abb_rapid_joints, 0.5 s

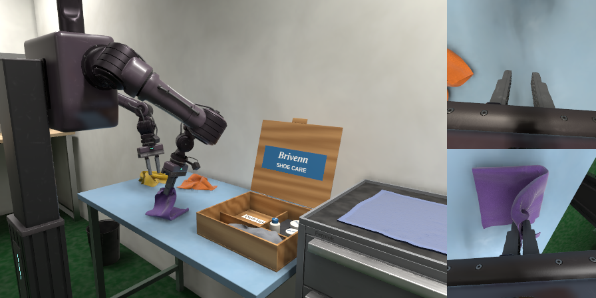R joints 50 28 -75 91 -84 -14 40, 347 -45 94, -30 19 -94, -92 -31 23, 3. L joints 78 49 -108 102 -55 -5 35, 432 170 116, 1 -21 -98, -97 25 -6, 28. Torso joints 861. Base. Camera -363 -1035 523, 71 68 -21, 69 -72 0
T_ROB_R: MoveAbsJ [50.0,27.5,-75.3,90.6,-83.9,-14.3,39.6], vmax, fine, tool0;
T_ROB_R: g_MoveTo 3.4;
T_ROB_L: MoveAbsJ [78.5,49.4,-107.7,102.4,-55.5,-5.4,34.6], vmax, fine, tool0;
T_ROB_L: g_MoveTo 28.5;
Set_torso [860.8];
Set_base [0.0,0.0,0.0];

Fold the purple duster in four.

T_ROB_R: MoveAbsJ [55.8,19.2,-83.1,71.6,-83.5,-2.7,32.9], vmax, fine, tool0;
T_ROB_R: g_MoveTo 0.0;
T_ROB_L: MoveAbsJ [78.5,49.5,-107.7,102.5,-55.5,-5.5,34.7], vmax, fine, tool0;
Set_base [-0.1,0.0,0.0];
